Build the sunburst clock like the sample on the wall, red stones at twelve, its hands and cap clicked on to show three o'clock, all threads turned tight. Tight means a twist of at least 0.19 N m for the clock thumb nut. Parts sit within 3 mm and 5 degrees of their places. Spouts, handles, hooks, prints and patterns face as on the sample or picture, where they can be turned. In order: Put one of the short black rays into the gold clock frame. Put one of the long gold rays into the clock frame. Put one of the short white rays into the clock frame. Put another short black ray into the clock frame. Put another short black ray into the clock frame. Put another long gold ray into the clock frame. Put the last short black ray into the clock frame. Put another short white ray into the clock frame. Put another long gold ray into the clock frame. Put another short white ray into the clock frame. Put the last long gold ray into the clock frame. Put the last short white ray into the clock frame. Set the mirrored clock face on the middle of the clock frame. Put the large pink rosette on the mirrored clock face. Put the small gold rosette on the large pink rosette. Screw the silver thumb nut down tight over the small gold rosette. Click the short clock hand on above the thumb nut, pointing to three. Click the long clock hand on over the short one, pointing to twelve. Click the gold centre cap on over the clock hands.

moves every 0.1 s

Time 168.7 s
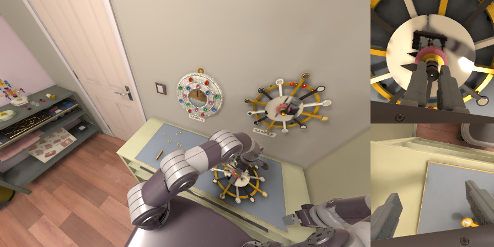C545 R630676271501600501400501507093e602555258 L586682332499600497432497426019e536584309

L498503500
L498508500
L498509500
L498512500
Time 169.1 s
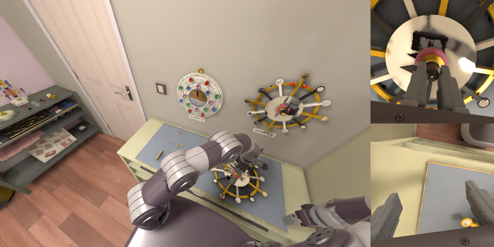C545 R630676271501600501400501507093e603555259 L586683332499600497432497426019e537585310

L498514500
L498516500
hold
hold
L498510500
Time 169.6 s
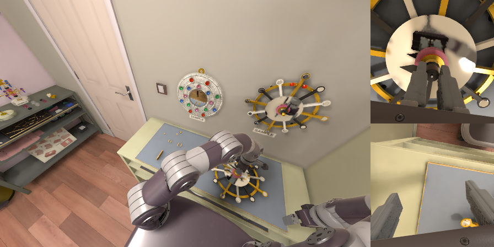C545 R630676271501600501400501507093e603556259 L587683333499600497432497426019e537585310

L498505500
L498501500
L498497500
hold
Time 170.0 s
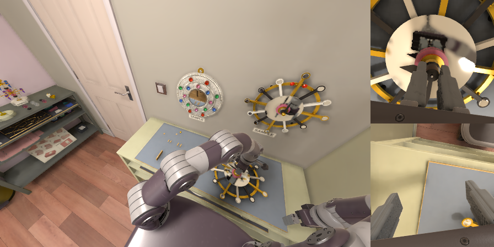C545 R630676271501600501400501507093e602555258 L586683332499600497432497426019e536584309

hold
hold
hold
L499498499
L499499499500499500510
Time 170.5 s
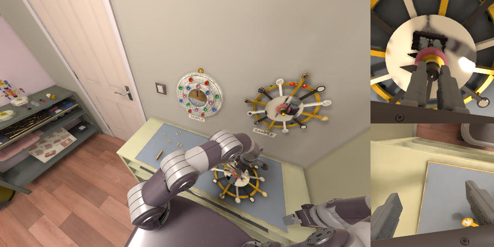C545 R630676271501600501400501507093e602555258 L585683332499600497432497426020e536584309

hold
hold
hold
L498498500
L498490500
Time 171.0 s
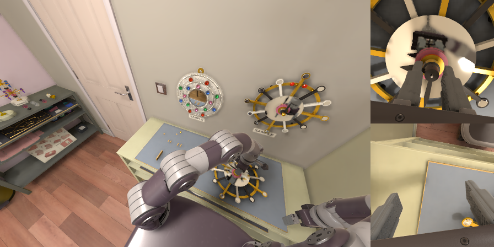C545 R630676271501600501400501507093e602555258 L586683332499600497433497426029e536584309

L495483503501501500500
L483485515
L470491528502501500500
L459498539502501500500
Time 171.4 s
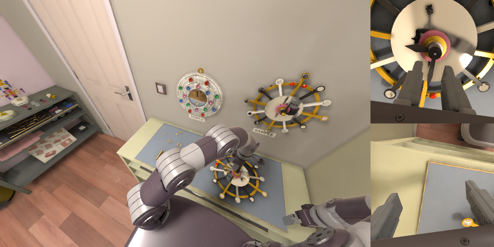C545 R630676271501600501400501507093e602555258 L579677339499600498432498427029e531578312

L454502544502501500497
L452504546503501499500
L451505546503502500500
L452504546503502500500
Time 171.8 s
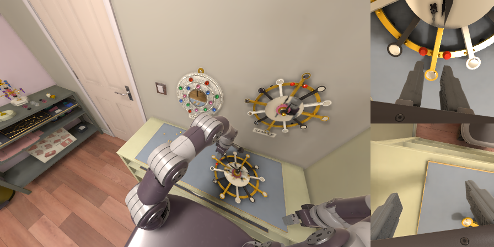C545 R630676271501600501400501507093e602555258 L559679358500600502431501428026e521576322

L452505546503502500500
L451505547503502500500
L451505547503501500500
L452505547503501500500
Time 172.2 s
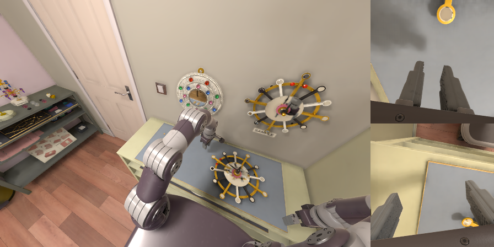C545 R630676270501600501400501507093e602555258 L539681379501600505429504430026e509578332

L452505546504502500500
L451505547504502500500
L452504547503501500500
L452505547503501500500
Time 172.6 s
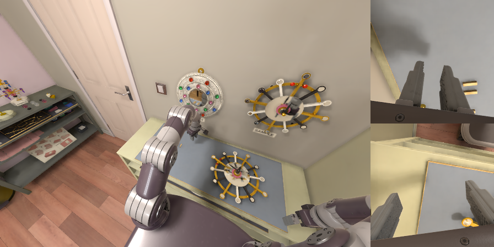C545 R630676270501600501400501507093e602555257 L519683399502600509427507432026e498584342

L453505546504502500500
L456504543
L461503538503501500500
L470503529503501500500
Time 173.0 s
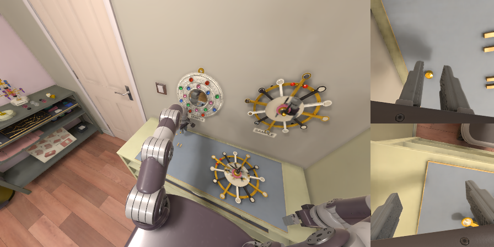C545 R630676270501600501400501507093e603555257 L500685417503599512426510433026e487594351

L479502520
L490501510
L497500503
hold
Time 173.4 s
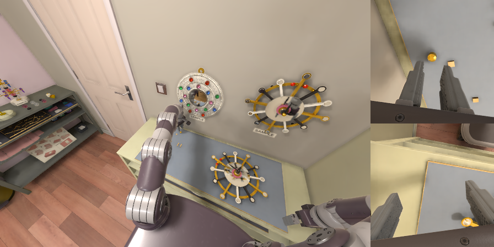C545 R630676270501600501400501507093e603555257 L495686423503599513426511434026e484600353

hold
hold
hold
L501499498
hold
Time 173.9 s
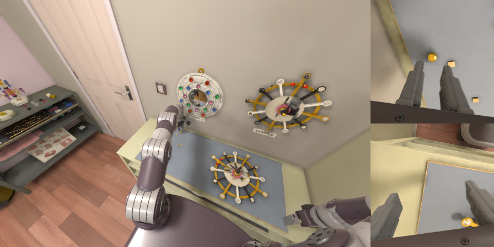C545 R630676270501600501400501507093e603555257 L495686423503599514426511434026e484599353

hold
hold
L500504501
L500509503
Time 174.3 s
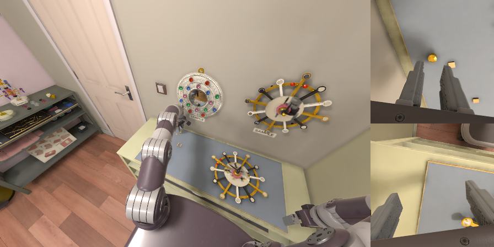C545 R630676270501600501400501507093e603555257 L495687423502599514426511434026e484600353

L499514504501501500500
L499516504
L500516502
L500516500
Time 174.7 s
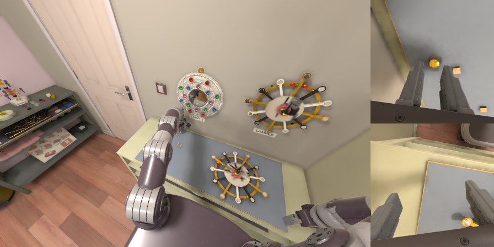C545 R630676270501600501400501507093e603555257 L495694425503599514425511435026e484607354

L499513499
L499510499
hold
L500501499
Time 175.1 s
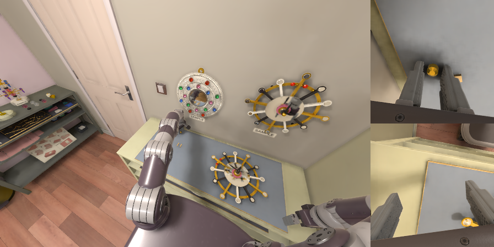C545 R630676270501600501400501507093e603555257 L495698425503599514425511435026e484611355

hold
L500500499500500500473
hold
hold
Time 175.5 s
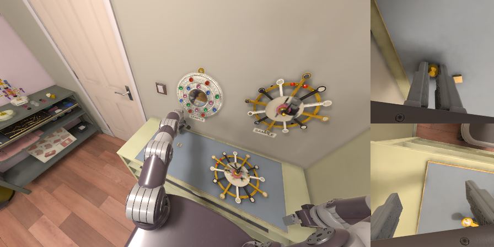C545 R630676270501600501400501507093e603555257 L495699425502599514425511435014e485612355

hold
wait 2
L500490499
L502481497
L513478485
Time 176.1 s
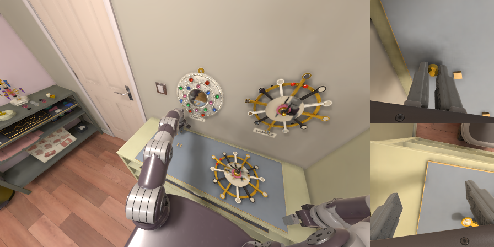C545 R630676270501600501400501507093e603555257 L496694424503599515425512435014e486603353

L525481472
L536484461
L543488455
L546490452
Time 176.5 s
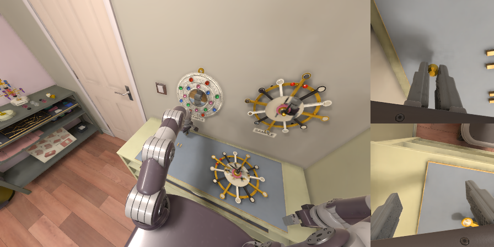C545 R630676270501600501400501507093e603555257 L510688410502599515425512435014e493591347

L547490452
L546490451
L546490451
L546490452
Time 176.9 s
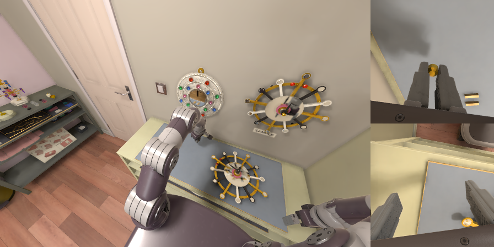C545 R630676270501600501400501507093e602555258 L533684386502599515425512435014e508578333

L546491452
L546491452
L546490452
L547490452
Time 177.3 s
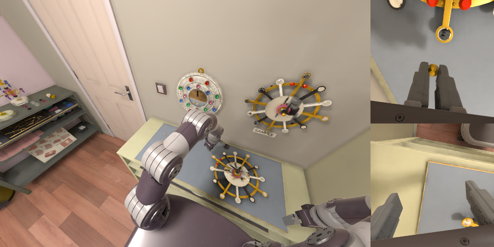C545 R630676270501600501400501507093e602555258 L550681368502599515425511435014e516575323

L546491452
L546491452
L546491453
L543493456
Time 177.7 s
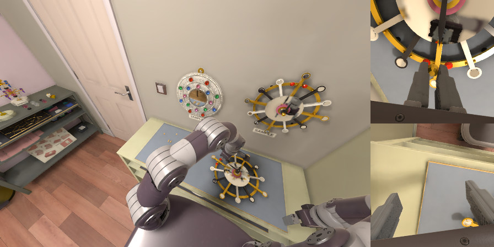C545 R630676271501600501400501507093e602555258 L572677346502599515425511435014e528574309

L538495461
L529497470
L520498479
L510498489
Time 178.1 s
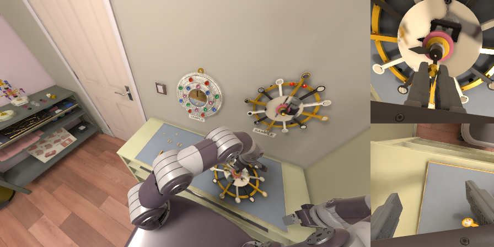C545 R630676271501600501400501507093e602555258 L583676335502599514425511435014e532576304

hold
hold
hold
hold
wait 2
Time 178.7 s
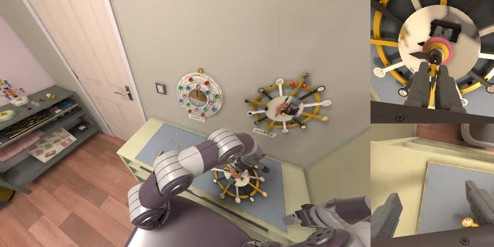C545 R630676271501600501400501507093e602555258 L584676334503599514425511435014e532576304

L498499500
hold
hold
hold
L500503498
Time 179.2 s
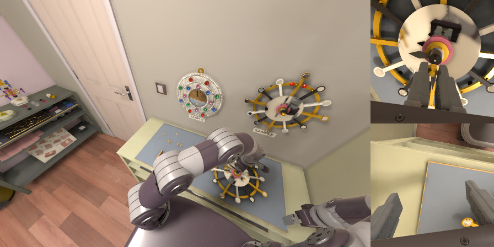C545 R630676271501600501400501507093e602555258 L584676334503599514425511435014e532576304

L500507497501500500500
L500508497
L500506499
L499504500
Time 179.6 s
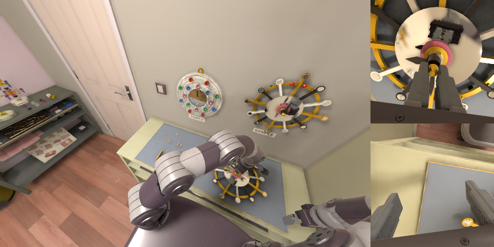C545 R630676271501600501400501507093e602555258 L584679333502599515425512435014e534578303

L499503500
L498502499
L499501499
L499501500
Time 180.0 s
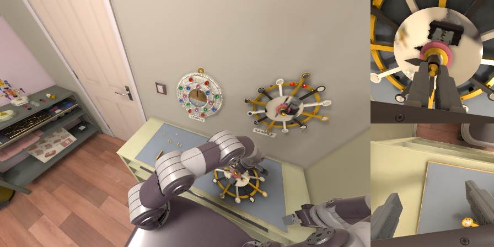C545 R630676271501600501400501507093e602555258 L585680333502599515425512435014e534579304

hold
L498500500
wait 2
L499503499
L499505499
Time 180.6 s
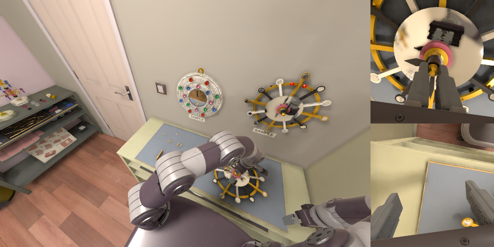C545 R630676271501600501400501507093e602555258 L585681333503599515425512435014e534579304

L498509499
L498512499
L498515500
L498516500
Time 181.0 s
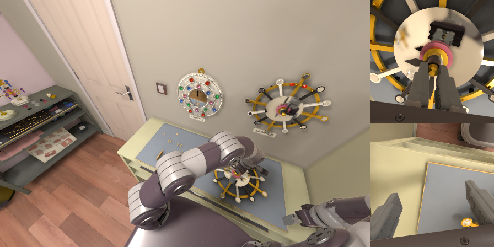C545 R630676271501600501400501507093e603556259 L586681334503599515425512435014e535580305

hold
hold
L498510500
L498505500
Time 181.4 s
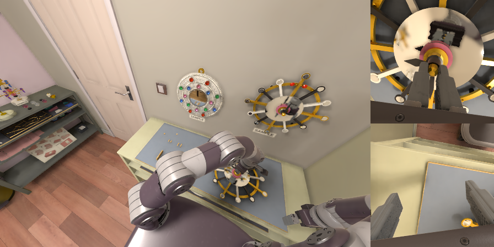C545 R630676271501600501400501507093e603556258 L585681334503599515425512435014e535580304

L498501500
L499498500
L499497500
hold
hold
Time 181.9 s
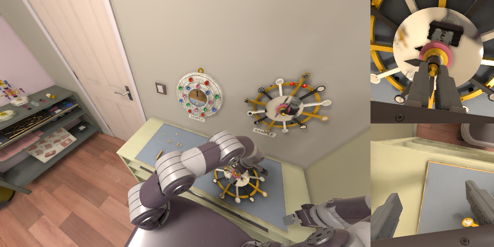C545 R630676271501600501400501507093e602555258 L584681333502599515425511435014e534579304

hold
L499498499
L499499499500500500510
hold
hold
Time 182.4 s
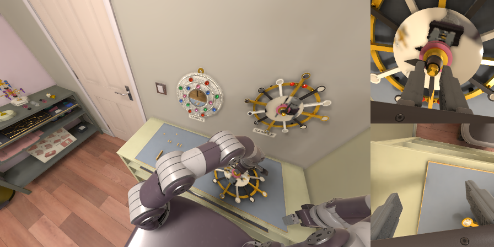C545 R630676271501600501400501507093e602555258 L585681333502599515425511435024e534579304

hold
L498499500
L498492500
L495485499
L483485499499500500500
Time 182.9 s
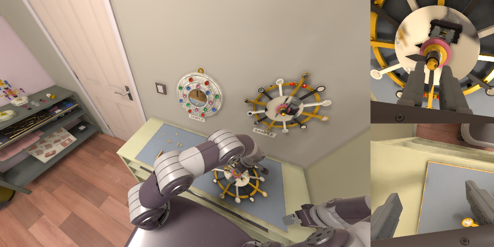C545 R630676271501600501400501507093e602555258 L583677333502599514425511435024e533577303

L469488500498500500500
L454493500497500501500
L445498499496500501540
L441501499496500501540
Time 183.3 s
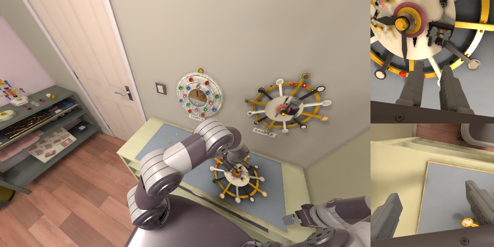C545 R630676271501600501400501507093e602555258 L563675333502599510425508434042e523567304

L440501499496500501540
L440501499495500501537
L441501499495499501500
L446501499496499501500
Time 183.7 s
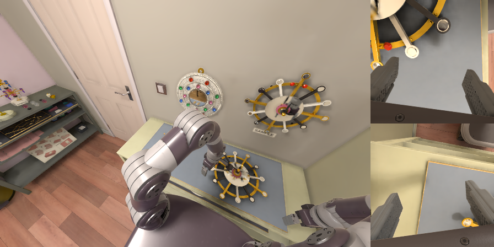C545 R630676271501600501400501507093e602555258 L538675333502600503425504434094e510560307

L454501499497500502500
L464501499498500502500
L475501499498500501500
L486500499
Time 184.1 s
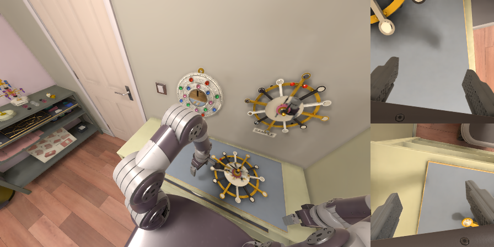C545 R630676271501600501400501507093e603555258 L525676333501600500425501434094e502558309

hold
hold
hold
hold
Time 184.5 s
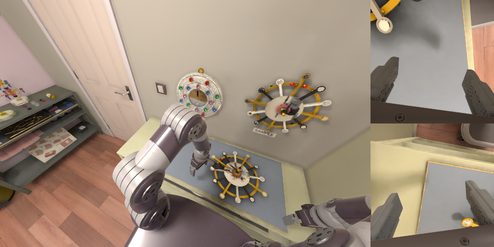C545 R630676271501600501400501507093e602555258 L525676333500600500425500434094e502558309

hold
hold
hold
hold
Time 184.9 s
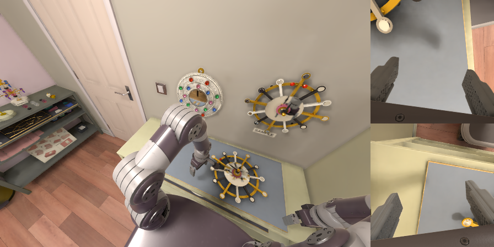C545 R630676271501600501400501507093e603555258 L525676333500600500425500434094e502558309

hold
hold
hold
hold
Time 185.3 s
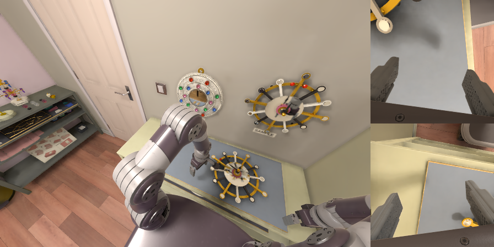C545 R630676271501600501400501507093e603555258 L525676333500600500425500434094e502558309

done
